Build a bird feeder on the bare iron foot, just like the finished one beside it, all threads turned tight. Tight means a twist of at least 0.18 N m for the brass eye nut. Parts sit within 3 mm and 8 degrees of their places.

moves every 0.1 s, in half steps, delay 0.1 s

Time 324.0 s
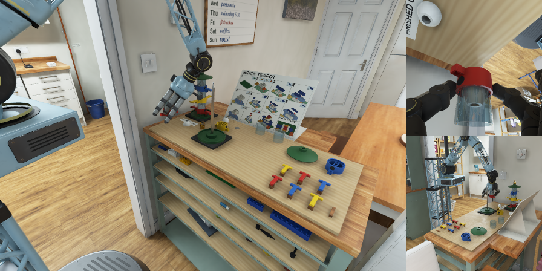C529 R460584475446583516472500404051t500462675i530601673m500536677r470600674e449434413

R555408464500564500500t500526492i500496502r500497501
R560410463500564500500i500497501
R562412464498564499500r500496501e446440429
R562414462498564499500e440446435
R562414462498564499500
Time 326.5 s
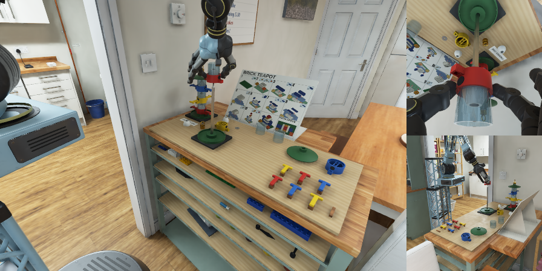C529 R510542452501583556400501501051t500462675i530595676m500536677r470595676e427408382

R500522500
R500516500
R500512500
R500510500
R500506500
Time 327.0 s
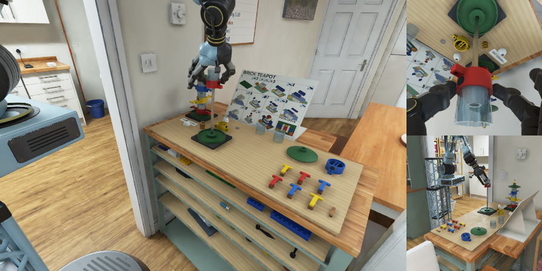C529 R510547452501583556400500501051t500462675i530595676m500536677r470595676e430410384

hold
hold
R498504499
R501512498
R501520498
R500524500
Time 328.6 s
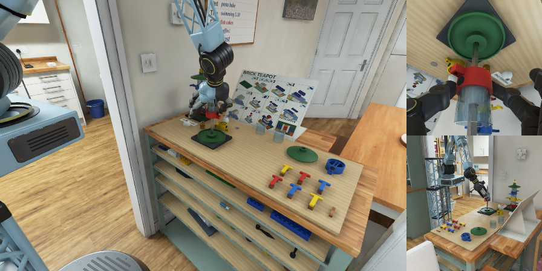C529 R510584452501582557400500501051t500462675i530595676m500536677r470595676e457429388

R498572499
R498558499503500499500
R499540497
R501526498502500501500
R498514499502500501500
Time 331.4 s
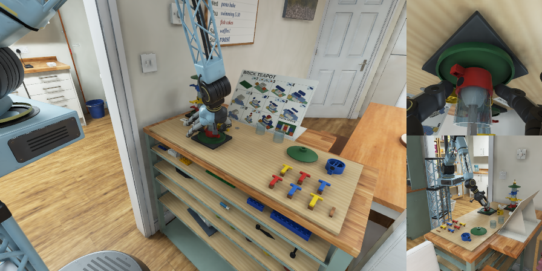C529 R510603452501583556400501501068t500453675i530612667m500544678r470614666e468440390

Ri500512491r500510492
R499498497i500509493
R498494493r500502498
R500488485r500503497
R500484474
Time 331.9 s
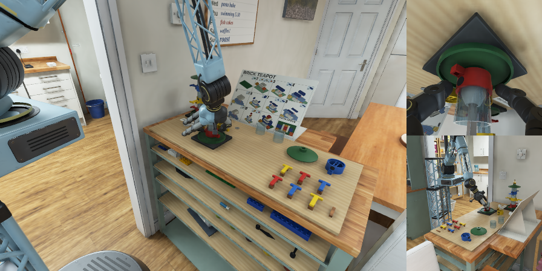C529 R510602451501583556400501501068t500453675i530624657m500544678r470622660e467439389

R499480465r500504496
R499478459
R500480461
R499488470
R500494483
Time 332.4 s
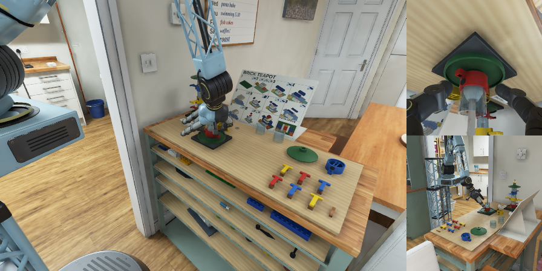C529 R510597442502583556400501501068t500453675i530624657m500544678r470622660e465434384

hold
R499500497
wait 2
R509498495497494501500t500503501m500497501r500503497
R520500487497484501500t500507501m500493501
R538500474496470500500t500510500m500490500
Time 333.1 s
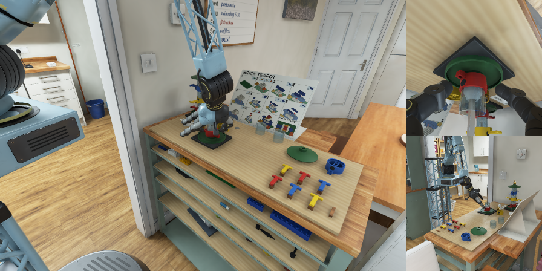C529 R511597440500583555400500498066t500455676i530624657m500543678r470622660e465435385

R549502463493456502500t500512500m500489500
R564502452489444500500t500512500m500489500
R572502444490438498500t500512500m500489500
R575502441488434497500t500506499i500498501m500490498r500503498
R575502441488434497500t500501500i500500499m500499500r500504497
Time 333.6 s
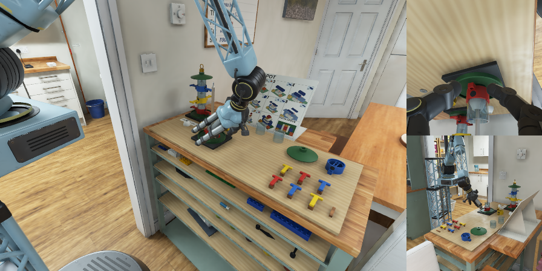C529 R525597428477587544411499455033t500471676i530624657m500527678r470621660e473445389

R573502445489434496500t500502500i500501499m500499500
R573502445490434494500t500505499i500501500m500493499r500501499
R574502443492434493500t500515495i500497503m500478492r500497503
R573502445493434491500t500501500i500500501m500500501r500501499
R571502444493434491500
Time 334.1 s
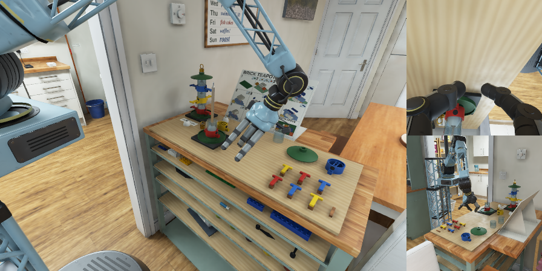C529 R542597414463591520446497416017t500476674i530624658m500517676r470622659e481458392

R569502446494434489500m500511504
R569504446496434490500t500497501
R569502446498434488500
R569502446498434488500e515522484
R569502446499432487500
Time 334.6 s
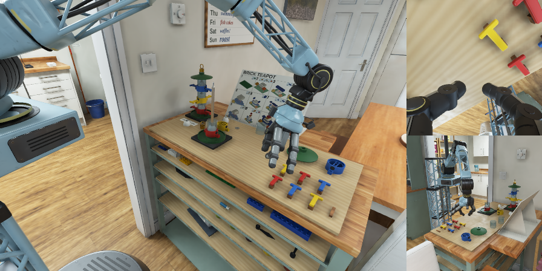C529 R562598397468594493508495400026t500474675i530624657m500523678r470624657e488470391

R568502443501432487500
R567502445503434488500
R561502449504440489500
R552502456504448491500
R536502469503462493500
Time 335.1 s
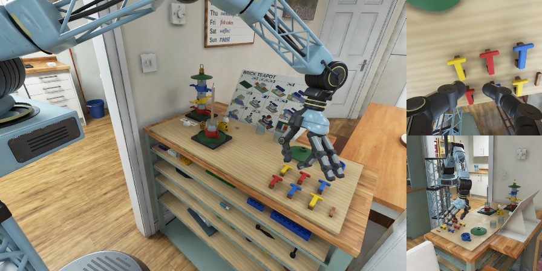C529 R579599383485597481560493420026t500474675i530624657m500523678r470624657e491472384

R523502481502476494500
R511500494501488496500
hold
hold
hold
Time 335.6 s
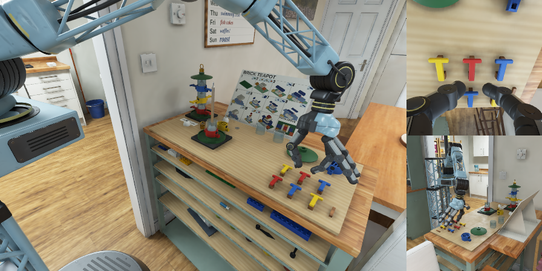C529 R584599379491598480571492430026t500474675i530624657m500523678r470624657e491472382

R498506499
R497514501
R497524503
R497528503
R497534501
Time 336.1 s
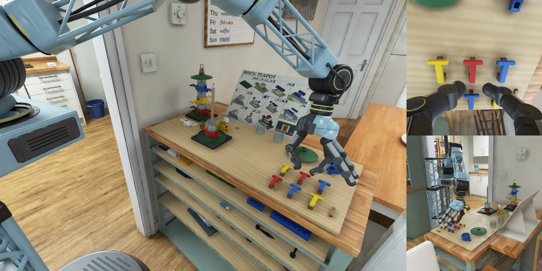C529 R583602380491598480571492430026t500474675i530624657m500523678r470624657e492474383

R497534501
R499530502
R499522502
R500514500
R500508500
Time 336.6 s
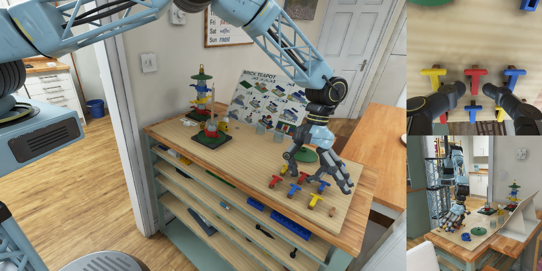C529 R583610380491597480571492430026t500474675i530624657m500523678r470624657e494478383

R500504500
hold
hold
Rt500502501m500496500
Rt500504501m500495500
Rt500504500m500495500
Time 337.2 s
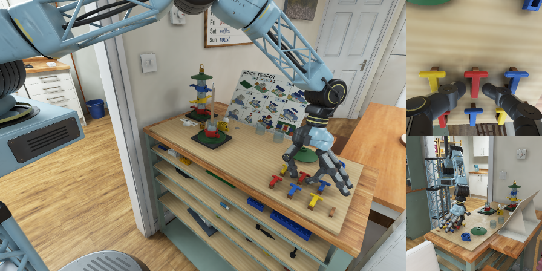C529 R583610380491598480571492430022t500475676i530624657m500521678r470624657e494478383

Rt500506500m500495500
Rt500506500m500495500
Rt500506500m500495500
Rt500506500m500499500
Rt500506500
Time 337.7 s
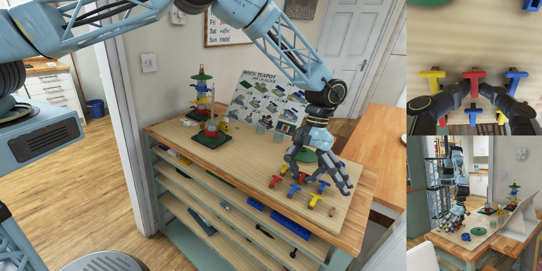C529 R583610380491598480571492430011t500482676i530624657m500516679r470624657e494479383

Rt500506499
Rt500509496i500497502m500484494r500498502
Rt500517491i500493506m500469484r500494505
Rt500524487i500492506m500459476r500493506
R499498502i500492506r500492506
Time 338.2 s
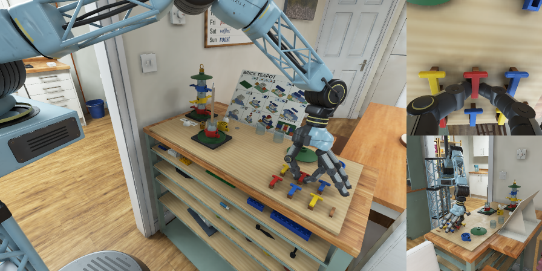C529 R583611380491598480571492430006t500485675i530620661m500514678r470621660e494479383

R499494502i500492506r500492506
R497486501i500492505r500492506
R496476505i500492505r500492505
R486468514499506502500i500492505r500492505
R473464530497512503500i500492504r500492505
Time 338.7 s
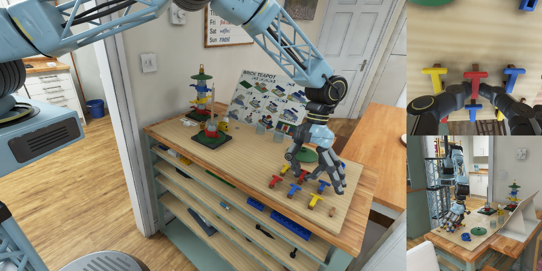C529 R583607380491598480571492430005t500486675i530608669m500514678r470608669e493477384

R457464543497524503500i500492504m500461478r500492505
R445464558499536502500i500493504
R433470566499548502500e470460531
R428472573499556502500i500496503r500499500
R427476574499560502500
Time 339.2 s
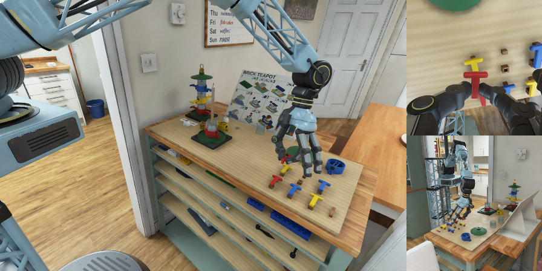C529 R567598396483597483542492410005t500486675i530597675m500514678r470599675e485465393

R427474574502560501500
R426476572502560501500i500498501r500497501
R424476571501558503500
R424478573499554502500
R426478574500554500500r500497501
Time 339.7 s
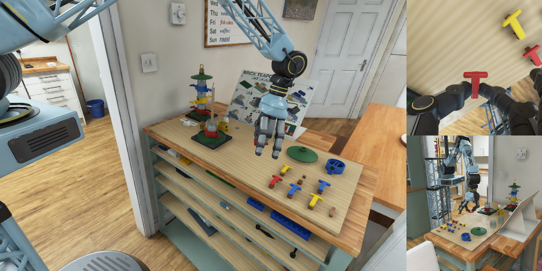C529 R548592415477597494492492401005t500486675i530595676m500514678r470597675e474454402

R426476574501556498500
R426472572501558498500e447450524
R427472574500556500500e445452524
R427470574500552500500
R433474570500544500500
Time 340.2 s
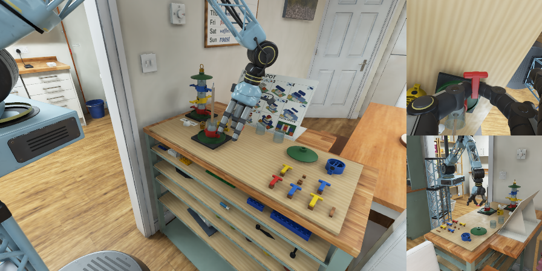C529 R529585434478597505445492417005t500486675i530595676m500514678r470594676e460441410

R444480560500532500500
R462492543500522500500
R476504527501512503500
R488508515
R496508505
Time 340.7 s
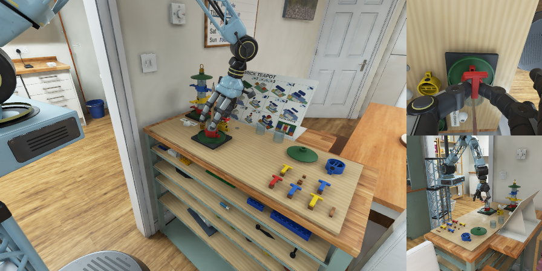C529 R520584444479597510431492428005t500486675i530595676m500514678r470594676e453438414

R500506500500500500500
hold
hold
hold
R498510499
R497524501
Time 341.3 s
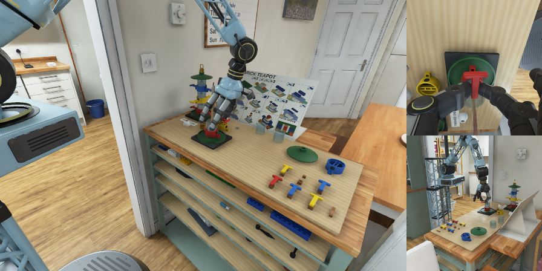C529 R520585444479597510431492428005t500486675i530595676m500514678r470594676e453438414

R497544501497500501500
R497556501
R497556501
R499548502498502499500
R500534500
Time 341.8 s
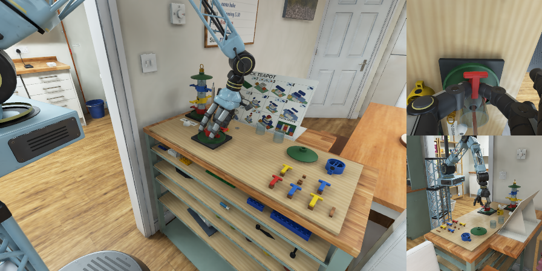C529 R519598444479597508430491429005t500486675i530595676m500514678r470594676e458446418

R500526500
R500516500
R500512500
R500508500
R500506500
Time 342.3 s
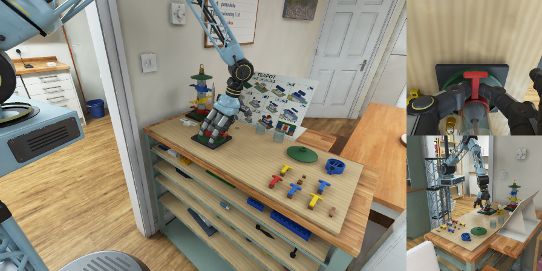C529 R519602445479597508430491429005t500486675i530595676m500514678r470594676e459448419

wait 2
R500500500
hold
Rt500518491m500469484
R500502500t500506498m500489496
R500504500t500499500m500500501
R500504500m500501500
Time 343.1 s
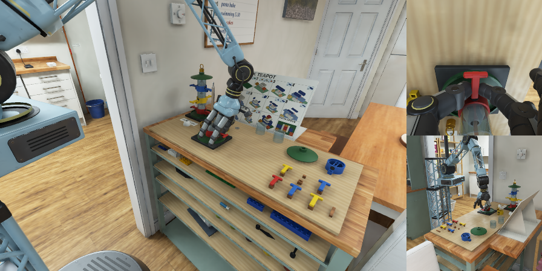C529 R519603445479597508430491429007t500485676i530595676m500515678r470594676e460449419

R500504500t500500499
Rt500500499m500500499
R500498500t500497499m500502499
R500490500t500492500i500510495m500506499r500510495
R501482496500498500500t500490500i500517491m500508499r500517491
